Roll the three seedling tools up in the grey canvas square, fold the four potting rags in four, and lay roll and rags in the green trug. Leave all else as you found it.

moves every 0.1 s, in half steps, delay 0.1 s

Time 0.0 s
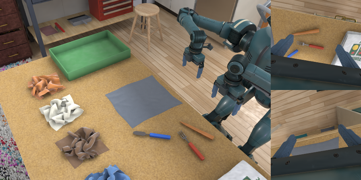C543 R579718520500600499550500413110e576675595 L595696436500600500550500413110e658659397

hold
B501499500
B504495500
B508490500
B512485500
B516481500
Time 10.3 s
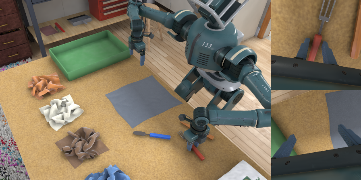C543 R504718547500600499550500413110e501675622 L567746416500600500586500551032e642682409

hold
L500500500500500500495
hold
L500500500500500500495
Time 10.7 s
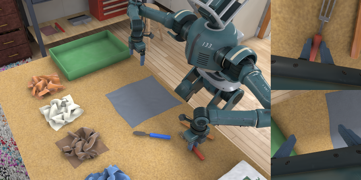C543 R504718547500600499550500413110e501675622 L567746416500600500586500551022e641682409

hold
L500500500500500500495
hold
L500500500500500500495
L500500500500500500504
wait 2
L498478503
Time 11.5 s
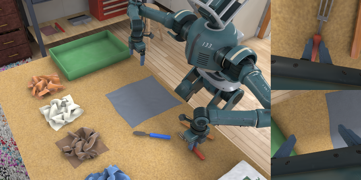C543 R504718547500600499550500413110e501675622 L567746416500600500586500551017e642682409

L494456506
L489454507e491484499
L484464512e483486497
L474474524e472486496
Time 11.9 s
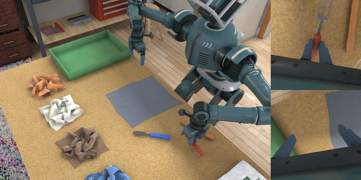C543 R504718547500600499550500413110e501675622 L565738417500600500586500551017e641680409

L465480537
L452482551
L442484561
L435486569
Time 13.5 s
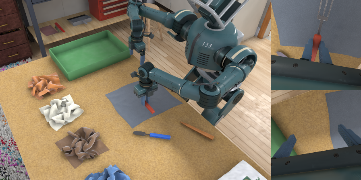C543 R504718547500600499550500413110e501675622 L511735479500600500586500551017e570675431

L462516545500502500500e460502546
L475516527
L487520515
L492524509
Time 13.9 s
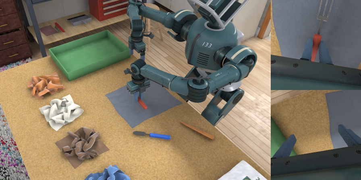C543 R504718547500600499550500413110e501675622 L505738486501600500587499550017e564676438

L496526507
L498530503
L497530501499500502500
L499518502
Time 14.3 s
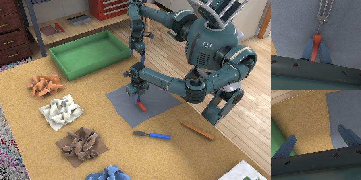C543 R504718547500600499550500413110e501675622 L504744487500600500587500550017e563679440

hold
L500500500
hold
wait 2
L500500500500500500523
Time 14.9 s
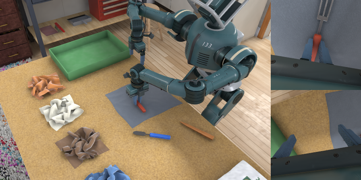C543 R504718547500600499550500413110e501675622 L504746487500600500587500550017e563680440

hold
hold
hold
hold
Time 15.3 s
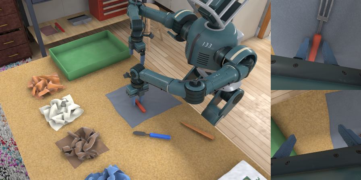C543 R504718547500600499550500413110e501675622 L504746487500600500587500550040e563680440

hold
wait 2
L501470498
L501444494500498500500
L505446484500488500500
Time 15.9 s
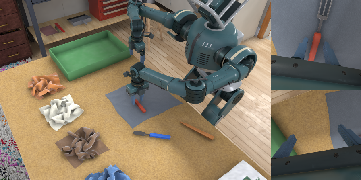C543 R504718547500600499550500413110e501675622 L504742487500600500587500550040e563679440

L510464471501476498500
L516476452501470498500
L522480434500468500500
L528484419500466500500
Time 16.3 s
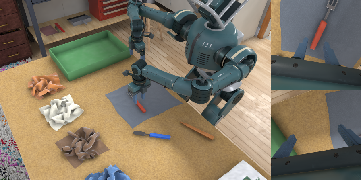C543 R504718547500600499550499413110e501675622 L507734479500600500576500564040e567675435

L531486414500466500500
L531492414500468500500
L531496419500468500500
L530500425500466500500
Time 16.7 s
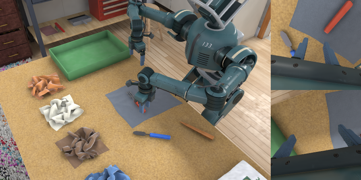C543 R504718547500600499550499413110e501675622 L513731460500600500558500582040e578673424

L528504428498466499500
L527508430498466499500
L527512430500466500500
L528518431500468500500
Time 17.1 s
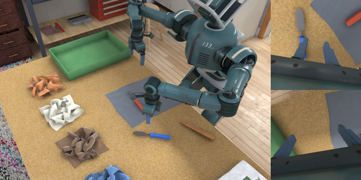C543 R504718547500600499550499413110e501675622 L519732444500600500535500594040e589674417

L528520435500470500500e541500482
L516512461500480500500e524496491
L505502487e506502497
hold
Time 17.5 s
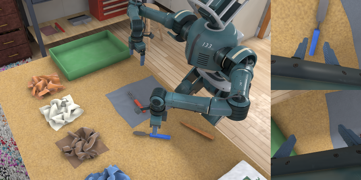C543 R504718547500600499550500413110e501675622 L524736433500600500517500599040e597675413

hold
hold
hold
L500520500
L500540500
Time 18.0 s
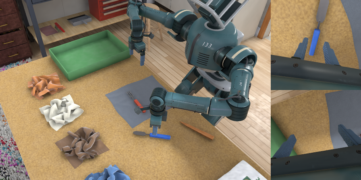C543 R504718547500600499550500413110e501675622 L524736433500600500517500598040e597675413

L501550498
L503546499
L500528500
L500510500
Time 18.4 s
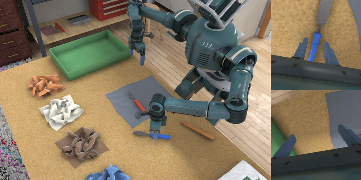C543 R504718547500600499550500413110e501675622 L524745433500600500517500598040e597679413

hold
hold
L500498500500500500495
hold
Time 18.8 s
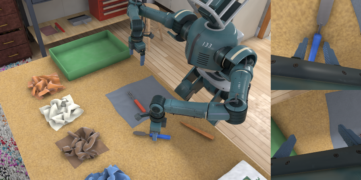C543 R504718547500600499550500413110e501675622 L524746433500600500518500598036e597680413

L500500500500500500495
hold
L500500500500500500495
hold
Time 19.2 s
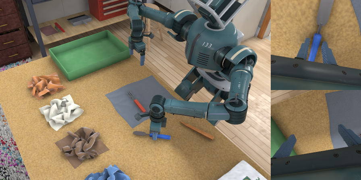C543 R504718547500600499550500413110e501675622 L524746433500600500518500598027e597680413

L500500500500500500495
hold
L500500500500500500495
hold
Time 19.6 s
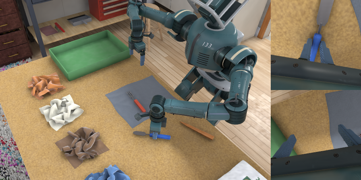C543 R504718547500600499550500413110e501675622 L524746433500600500518500598018e597680413

L500500500500500500495
hold
L500500500500500500495
L500500500500500500504
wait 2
L498474503
L495450509500502500500
L490450517500510500500
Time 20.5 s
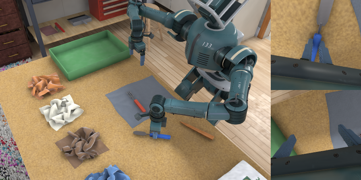C543 R504718547500600499550500413110e501675622 L524744433500600500517500598017e597679413

L486466524501520498500
L477476540501528498500
L470482556500532500500
L464486569500534500500
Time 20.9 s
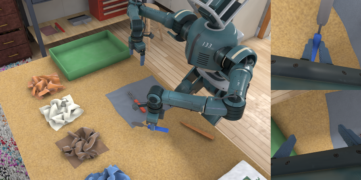C543 R504718547500600499550500413110e501675622 L521736439500600500530499595017e593676415

L459488575500536500500e442486536
L458492577500536500500
L459496575499534502500
L459502578499534502500
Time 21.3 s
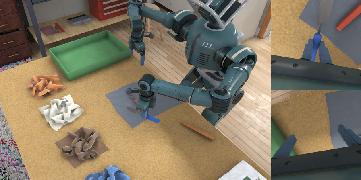C543 R504718547500600499550500413110e501675622 L511733457501600500557500582017e578674425

L456506581500536500500
L455510582500536500500
L458516577502534501500
L468520563502534501500
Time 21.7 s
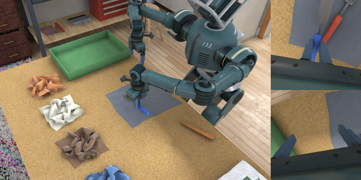C543 R504718547500600499550500413110e501675622 L503734472501600500575500566017e568675434

L478522543499530502500
L487524522499518502500
L495528509
L499534502
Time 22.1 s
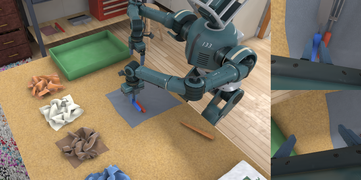C543 R504718547500600499550500413110e501675622 L498739483500600500587500549017e561678442

L501534503
L501522503
L500508500
hold
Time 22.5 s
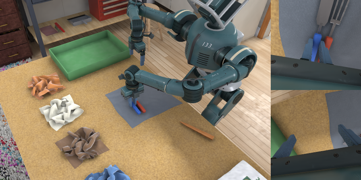C543 R504718547500600499550500413110e501675622 L498746483500600500587500549017e561681443

hold
hold
L498498499500500500510
L497498498500500500507
hold
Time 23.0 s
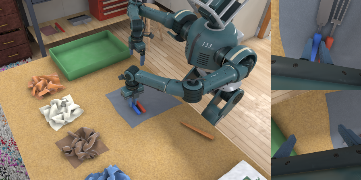C543 R504718547500600499550500413110e501675622 L498746483500600500587500549023e561681443

L500500500
hold
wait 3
L500484500
L501468498
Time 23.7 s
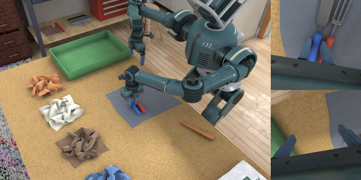C543 R504718547500600499550500413110e501675622 L497746483500600500587500549024e561681443

L501462498
L500466500
L500478500
hold
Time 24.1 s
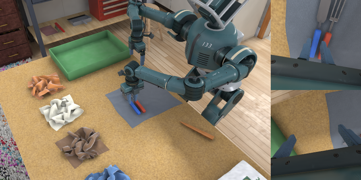C543 R504718547500600499550500413110e501675622 L497738483500600500587500549024e561678442

hold
hold
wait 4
L534488481500496500521
L569474461500492500500
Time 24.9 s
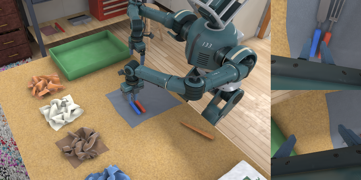C543 R504719547500600499550499413110e501675622 L500737481500600500587500550030e563677439

L582468450500488500500
L584470451501488498500
L584476451501490498500
L583480453501490498500
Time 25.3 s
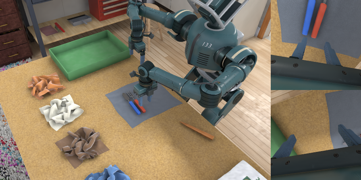C543 R504718547500600499550499413110e501675622 L518731471499600500582500557045e578673425

L583484453501488498500e577486450
L583488453501488498500
L584494454500490500500
L584498454498490499500
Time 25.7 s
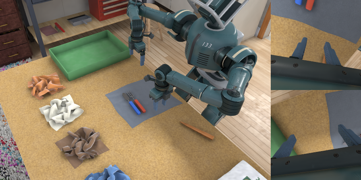C543 R504718547500600499550499413110e501675622 L536728460499600500577500563045e596672414

L582500455499488497500
L582504455501488498500
L583510456501490498500
L583512456501490498500
